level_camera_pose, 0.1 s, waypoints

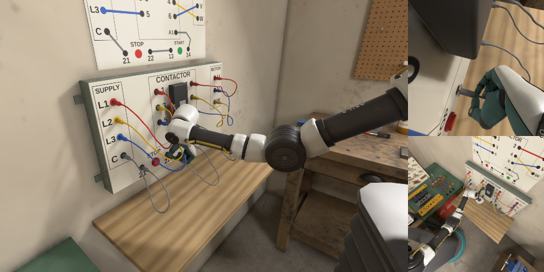R -126 427 732, -61 79 -1, 60 47 65, 0, tips 17 35 105, 19 56 107, 7 43 73, -10 40 66, -21 39 59. Base. Camera 549, -1 41 91, 100 2 0
R469607433439579499560547565000t500500500i500500500m500500500r500500500l500500500 B500500500

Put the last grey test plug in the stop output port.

R468607434t501506498i501495498m500500496r500500496l501500496
